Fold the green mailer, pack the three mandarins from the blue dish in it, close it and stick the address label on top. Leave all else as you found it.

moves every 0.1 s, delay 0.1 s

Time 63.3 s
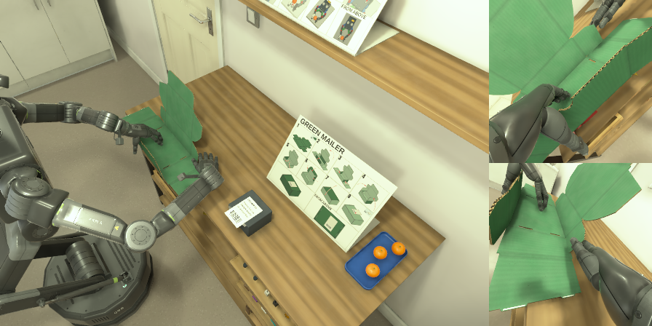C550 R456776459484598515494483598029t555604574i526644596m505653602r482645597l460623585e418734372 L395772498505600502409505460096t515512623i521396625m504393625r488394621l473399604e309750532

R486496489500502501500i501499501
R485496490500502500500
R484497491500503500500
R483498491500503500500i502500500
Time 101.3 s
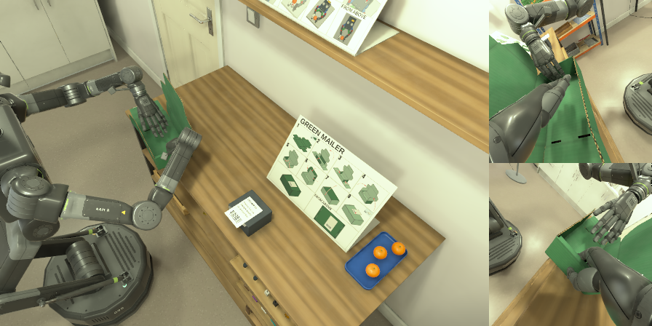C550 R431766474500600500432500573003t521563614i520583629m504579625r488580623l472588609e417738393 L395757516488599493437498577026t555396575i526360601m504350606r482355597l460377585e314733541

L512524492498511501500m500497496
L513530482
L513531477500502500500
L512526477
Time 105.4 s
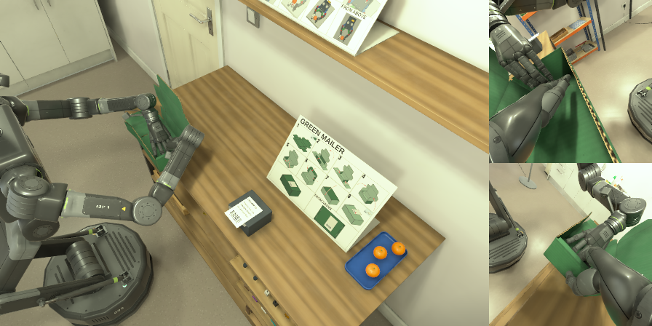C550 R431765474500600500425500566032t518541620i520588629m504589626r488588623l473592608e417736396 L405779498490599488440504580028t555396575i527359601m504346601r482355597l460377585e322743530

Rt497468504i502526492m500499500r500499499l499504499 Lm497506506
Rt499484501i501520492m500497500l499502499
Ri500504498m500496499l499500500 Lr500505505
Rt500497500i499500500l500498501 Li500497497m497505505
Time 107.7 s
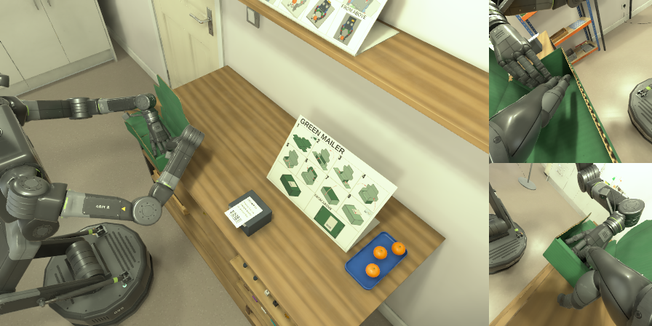C550 R431765475499600500425499566071t515508624i521603625m504586625r488586622l472588609e417736396 L405779498490599488440504580030t555396575i527356596m504346602r482355598l460377585e322743530

hold
Ri500493501
Ri500492502
Ri500491502 Lr500505505
Ri499491502 Li497500500
Ri499491502
Lm500508508
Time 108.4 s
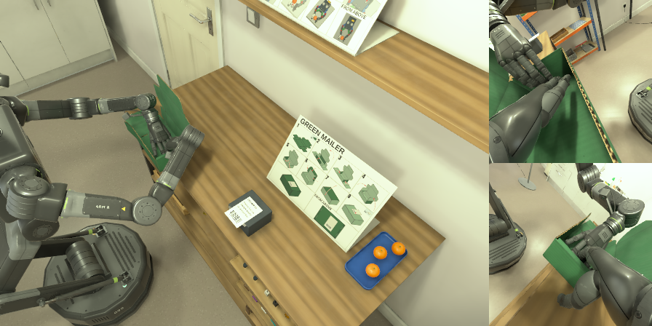C550 R430765475499600501425499566068t515508624i521598626m504586625r488586622l472588609e417736396 L405778498490599488440504580029t555396575i526356596m504347602r482356598l460377585e322743530

hold
Ri499494501 Li498500500r500505504
Ri499495501
Lr500504504
Ri499496501 Li499500500r500506506
R501501499i499497500 Lr500505506
Lr500506506
Ri498498500 Lr500506506
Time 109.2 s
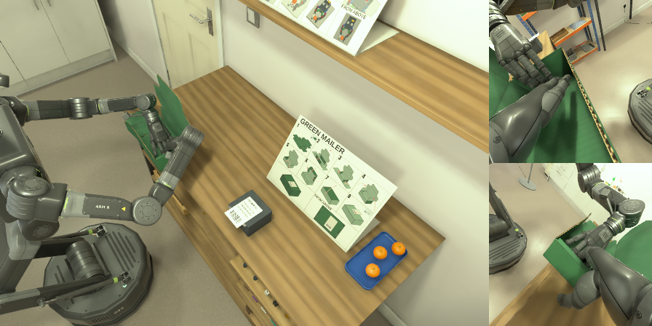C550 R431765474499600500424499566068t515508624i521597627m504586625r488586622l472588609e417736396 L405778498490599488439504580029t555396575i526356596m504347602r483356598l460377585e322743530

Li499500501r500505506
Ri498497501 Lr500504505
Li500500501
Ri499496501 Li500502502
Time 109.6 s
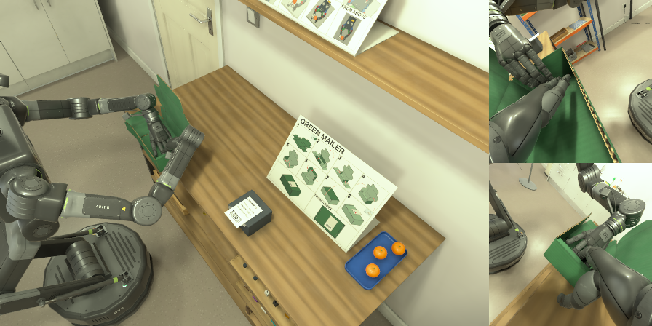C550 R431765474499600500424499565068t515508624i521598626m504586625r488586622l472588609e417736396 L405778498490599488439504579030t555396575i526356597m504347602r483356598l460377585e322742530

Li500500499
R500496500500502499500 Li501500500m500508509
R500489499500506499500i498497500 Li501501500r499504504
R499480499500512499500i498498500 Lm499508509
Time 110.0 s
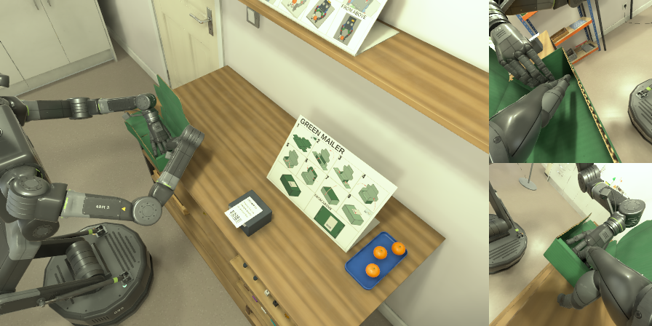C550 R430765474499600500425499566068t515508624i521597626m504586625r488586622l472588609e417736396 L405778498490599488439504579028t555396575i526359600m505347602r483356598l460377585e322743530

R497470499500516500500i499502499 Lm498507508
R497467498500517500500i501508498 Li501495494m498507507
R500471494500513500500i502509498 Li501494492r498503504
R503480491500508500500e505491489 Lm498507508
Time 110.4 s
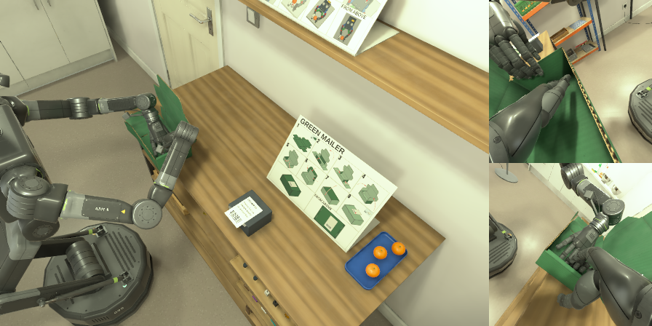C550 R430755474500600500439500579068t515508624i520598626m504586625r488587622l472588609e419734392 L405778498490599488439504579027t555396575i526362603m505347602r483356598l460377585e322743530

R505487490i501504499 Li500497495m498507508r498503504
R505493491i500501500 Li500501500m498507507r498503503
Ri500499501 Lm498508508
Ri500496501 Li500497496m498507507r499503503
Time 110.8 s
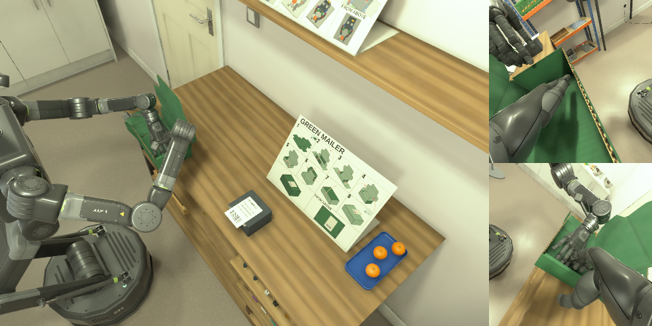C550 R432749471500600500445500583072t515508624i521605624m504586625r488587622l472588609e420732388 L405778498490599488439504579028t555396575i527359601m505347603r482356599l460377585e322742530

Ri500495501
Ri500500499 Lm498506505r499501501
Ri500502499 Lm498505504r499501500
Ri500500498 Lm498505504r498501499
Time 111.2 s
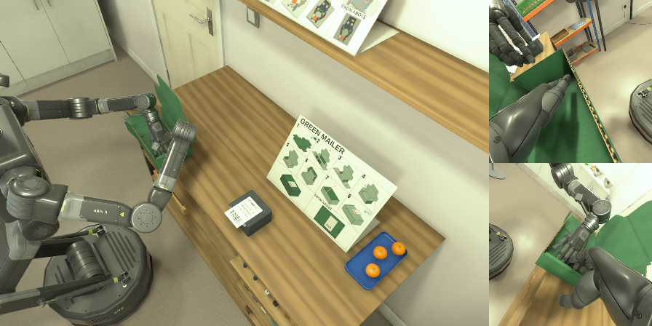C550 R432749470500600500445500583068t515508624i521597627m504586625r488587622l472588609e420732388 L405778498491599488440504580027t555396575i526359601m505349605r483357601l460377585e322743530

Ri500501498 Li500501500m498504503r498500499
R499499499i500496498 Li500497496m497503501r498500498
Ri500496499 Lm497502500
Ri500494500 Lm497502500r499500497
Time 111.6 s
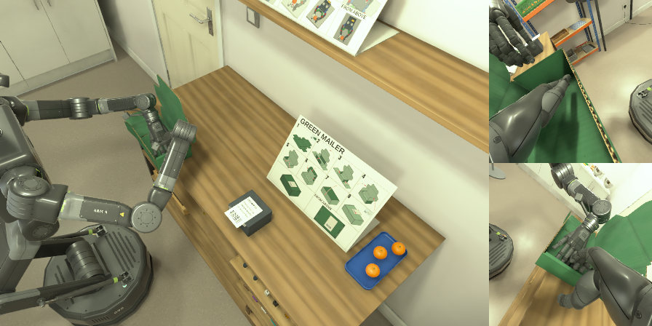C550 R432749470500600500445500583067t515508624i521596625m504586625r488587622l472588609e420732388 L405778498491599488440504580027t555396575i526361602m505347603r482356599l460377585e322743530

Ri500495500 Li501497496m498504502r499501499
Ri500495500 Lm498501500
R499500500i500496500 Li501497496m498501500r499502502
R499503499i500496500 Lm498505506r499502503
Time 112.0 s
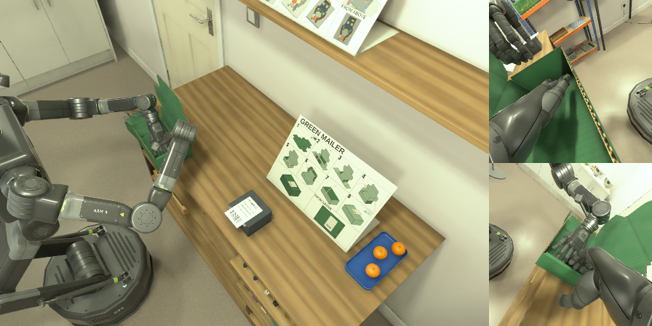C550 R432749470500600500445500583063t515508624i521589625m504586625r488587622l472588609e420732388 L405779498489599488440503580029t555396575i526359600m504345598r482354594l460377585e322743530

R499507497 Li501497496m498505507r499503504
R499509497 Li501497495
R499509499 Li501497495m498506508r499503505
R500510500 Li500500499
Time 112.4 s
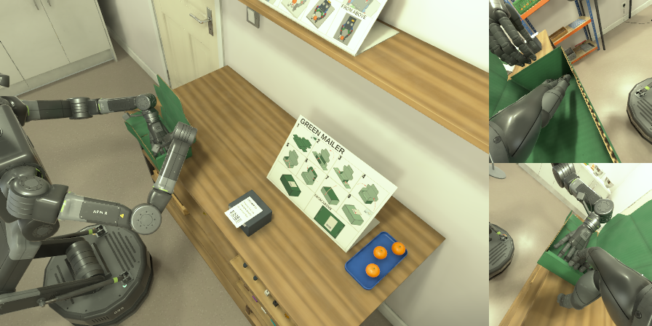C550 R432752469500600500445500583062t515508624i521586625m504585625r488587622l472588609e419733386 L405779498489599489440503580029t555396575i527358599m504345599r482354595l460377585e322742530

R500513500i500500501 Lm498506507r500503505
R500515499m499501501 Li500501500m498506508r500503504
R500518499 Li500497496m499504506r500504504
R500518500m499502502 Li500496494m499506507
